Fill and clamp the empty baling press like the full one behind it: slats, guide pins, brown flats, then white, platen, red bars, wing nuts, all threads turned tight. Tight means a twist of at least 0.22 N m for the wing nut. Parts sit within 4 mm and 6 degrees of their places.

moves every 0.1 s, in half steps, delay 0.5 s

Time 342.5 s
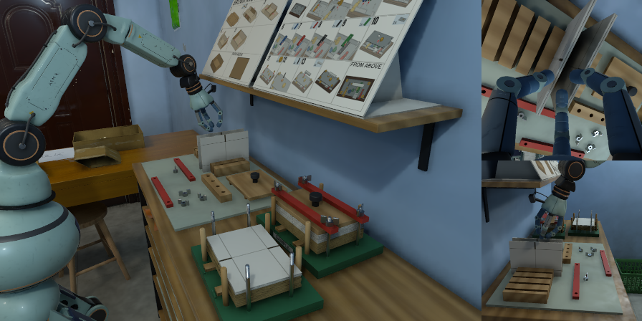C520 R471584576536592516540500408024t500480647i517510647m483510647e390490514

hold
hold
R500498500t500505500i496497500m505497500
hold
Rt500505500i495497500
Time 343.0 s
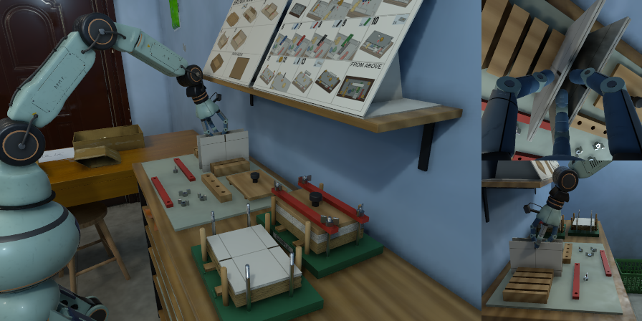C520 R474591578535592516541500409024t500480647i517510647m483510647e394495517

Rt500505500i495498500m505497500
Rt500505500i495498500m505497500
Rt500500499i495497500m503498500
Rt500499499i495496499m500499499
Ri494496499
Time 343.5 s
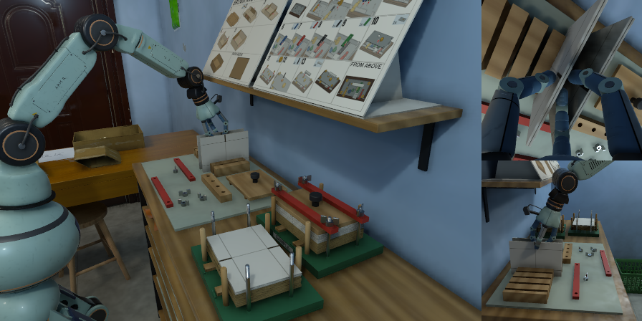C520 R474592578536592516541500409016t500484647i514508647m487508647e394495517

Ri497497499
Rt500505498i496497497m506496497
Rt500510496i492494494m512493494
Rt500513494i489492492m514491492
Rm511492493
